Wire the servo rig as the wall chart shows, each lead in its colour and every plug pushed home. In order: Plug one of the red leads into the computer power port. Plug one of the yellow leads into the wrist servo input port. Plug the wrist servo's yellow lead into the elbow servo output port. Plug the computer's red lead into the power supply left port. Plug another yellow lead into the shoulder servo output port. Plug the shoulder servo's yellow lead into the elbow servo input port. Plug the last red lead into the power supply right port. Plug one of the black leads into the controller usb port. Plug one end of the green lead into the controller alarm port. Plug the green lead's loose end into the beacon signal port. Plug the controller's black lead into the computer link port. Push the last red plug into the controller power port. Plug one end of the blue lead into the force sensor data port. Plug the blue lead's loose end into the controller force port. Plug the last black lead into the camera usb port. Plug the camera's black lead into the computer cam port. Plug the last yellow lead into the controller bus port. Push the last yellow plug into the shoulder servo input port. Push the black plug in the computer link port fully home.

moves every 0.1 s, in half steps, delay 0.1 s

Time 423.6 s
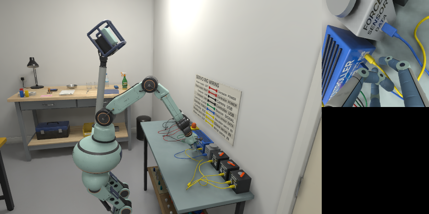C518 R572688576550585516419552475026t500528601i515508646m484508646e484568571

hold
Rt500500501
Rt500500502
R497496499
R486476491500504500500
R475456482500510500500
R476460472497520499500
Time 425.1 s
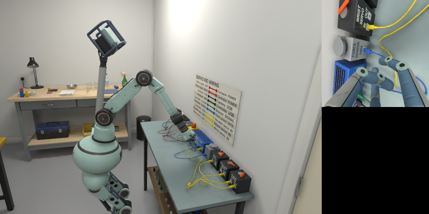C518 R565677558555582485419557514026t500528603i515509646m485508646e475558572

R493496456495536498500
R493498456495536498500
R493500456495536498500
R492500455495536498500
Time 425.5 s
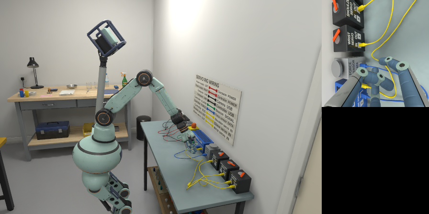C518 R563676548550581468426558533026t500528603i515509646m485508646e476559573

R492500455495536498500
R495500455496536497500
R495500455496538497500
R494500454496536497500
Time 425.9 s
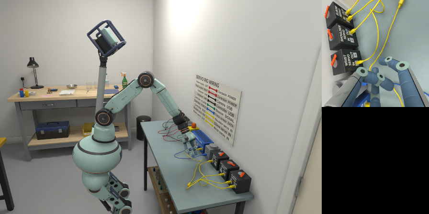C518 R561676537540579453439561550026t500528603i515509646m485508646e478561572

R493502456496536497500
R493500456496536497500
R496502457496536497500
R497504459496536497500
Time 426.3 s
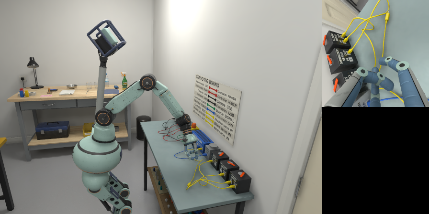C518 R559676527527577442456563564026t500528603i515509646m485508646e482565570

R495506460496536497500
R495506460498536496500
R496508462500536496500
R496510462500538496500
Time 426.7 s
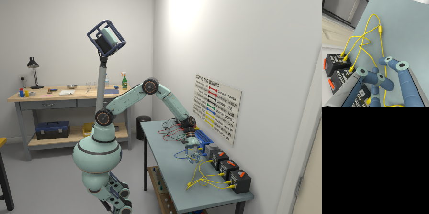C518 R557677518512576436476565572026t500528603i515509646m485508646e486571567

R497512463499536498500
R496514466501534497500
R496514466501536497500
R495516464501536497500
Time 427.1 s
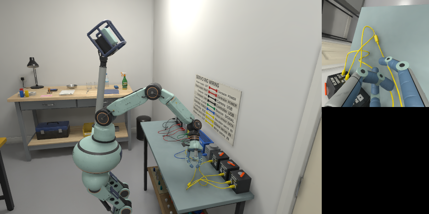C518 R556679509495576435499565576026t500528603i515509646m485508646e491579563

R496518466503536496500
R497520468504536495500
R498522470504534495500
R497522472503530496500
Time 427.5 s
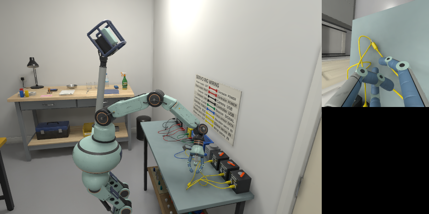C518 R554683502479577440522563574026t500528603i515509646m485508646e495589557

R497520477503528496500
R498516483503522496500
R498510488503514496500
R499506494
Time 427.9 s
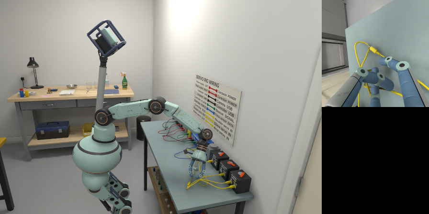C518 R553688497470579447539561569026t500528603i515509646m485508646e498599552

R499502498500502500500
hold
hold
hold
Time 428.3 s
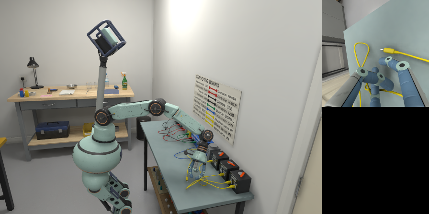C518 R553688497469580449542560568026t500528603i515509646m485508646e498600551

hold
hold
R505482518500496500500
R507466535498492501500
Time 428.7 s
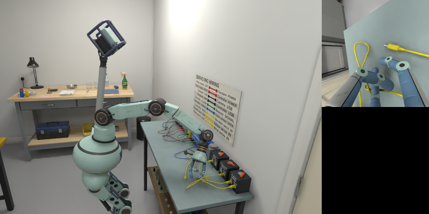C518 R553688497469580449542560568026t500528603i515509646m485508646e498600551

R495478546497482504500
R478502545497472504500
R472514542500470500500
R473516535502472499500
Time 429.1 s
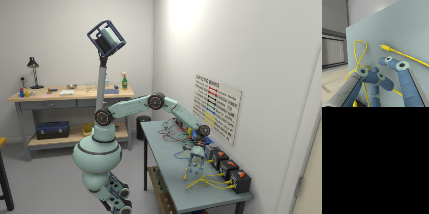C518 R552685505475579444531562572026t500528603i515509646m485508646e496590558

R477512530502478499500
R482510525503482501500
R487508518503486501500
R490506512502490499500
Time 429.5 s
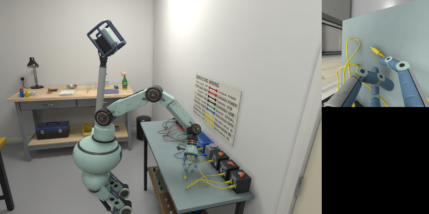C518 R547687512486579441518561577026t500528603i515509646m485508646e492581562

R494502505502496499500
R498500501
hold
hold
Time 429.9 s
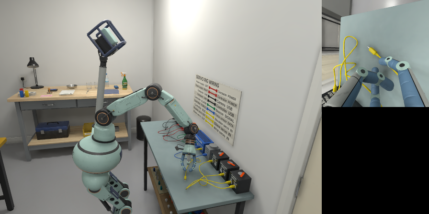C518 R546688514489580441515560579026t500528603i515509646m485508646e491579563

R488498481
R479500464
R482512469
R488524481
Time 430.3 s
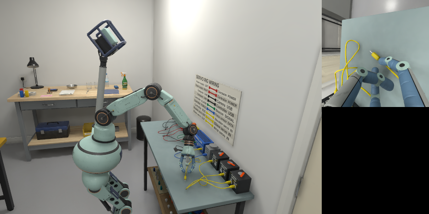C518 R543688509489580441515560579026t500528603i515509646m485508646e490578561

R496524493
R499518498
R500508500
hold
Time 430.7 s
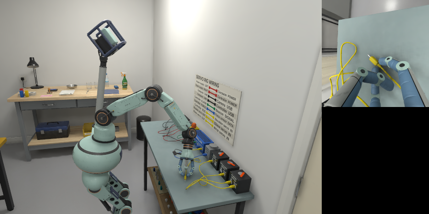C518 R542693507489580441515560579026t500528603i515509646m485508646e491580560

hold
hold
hold
R500502500
R500504500
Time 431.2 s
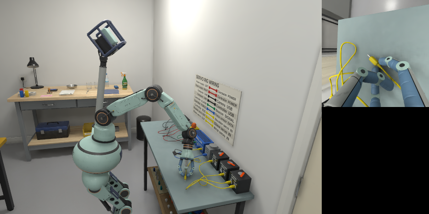C518 R542693507489580441515560579026t500528603i515509646m485508646e491580560

R500506500
R500506500
R500506500
R500506500i501501502m501501502
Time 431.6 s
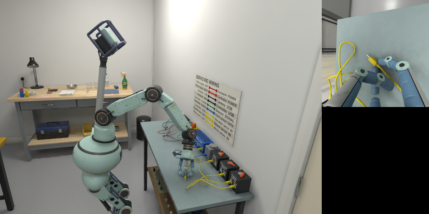C518 R542694507489580441515560579026t500528603i515508646m485508646e491581560

Rm501503502
Ri502504503m501505502
Ri502506503m500507502
Ri502508503m500509502
Ri492500501m509500500
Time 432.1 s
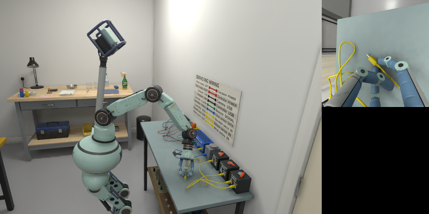C518 R542694508489580441515560579025t500528603i514507647m486507647e491581560

Ri482491490m518492490
Rm516492490
Ri489497493m510496493
Ri491501496m509500496
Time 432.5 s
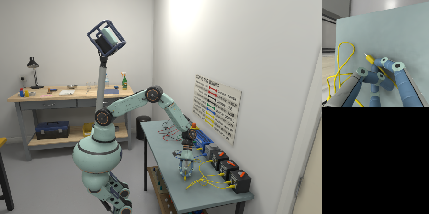C518 R542695507489580441515560579014t500528603i508501644m492502644e491581559

hold
hold
hold
hold
hold
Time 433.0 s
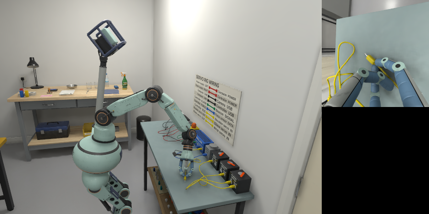C518 R542695507489580441515560579015t500528603i508503645m492503644e491581559

Rt500500499i485494490m515493490
Rm515493489
hold
Rt500500501i485498492m514497492
Rm514499493
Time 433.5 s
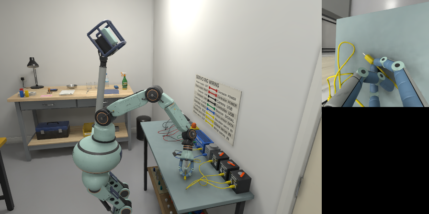C518 R542695507489580441515560579014t500528602i508499643m492499643e491581559

hold
hold
hold
hold
R503480501500490500500
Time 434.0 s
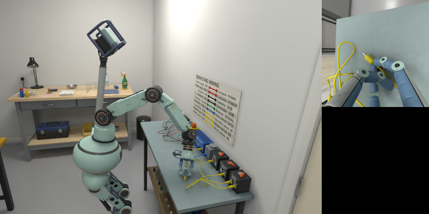C518 R542695507489580441515560579014t500528603i508499643m492500643e491581559

R504460500499480498500
R506458499498474496500
R509468500500468496500
R512472501501464497500
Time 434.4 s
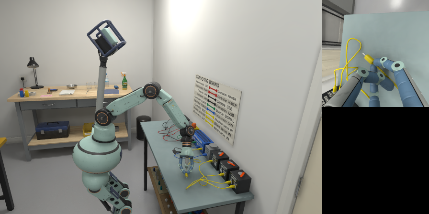C518 R543688507497580440505560580014t500528603i508499643m492500643e488575560

R512472501499464498500
R513474500500466496500
R515476499500464496500
R520482499501464497500
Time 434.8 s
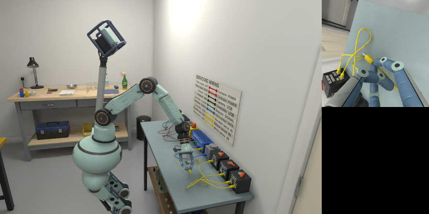C518 R547682507516580442485560578014t500528603i508499643m492500643e482567560

R525486500501464497500
R527488499503464496500
R529492499503464496500
R531494499501464497500
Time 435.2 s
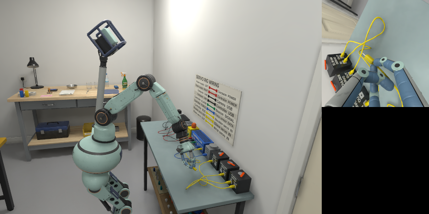C518 R552679508533580449465560572014t500528603i508499643m492500643e478563559

R534496500501464497500
R536498499501464497500
R538500498501464497500
R538500498502464499500
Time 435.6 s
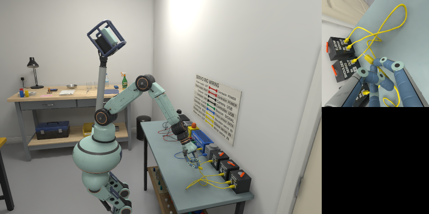C518 R560678508547579461448560560014t500528603i508499643m492500643e478563555

R538498498502464499500
R536498499500464500500
R536500499500464500500
R538498498500464500500
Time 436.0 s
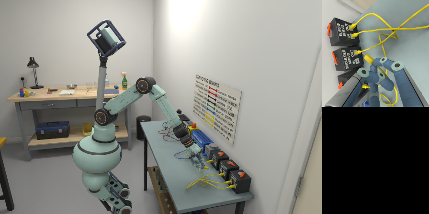C518 R568679508555580475433560544014t500528603i508499643m492500643e479566551

R535500498498464501500
R530502498496464502500
R527504499496464502500
R524506499497466504500
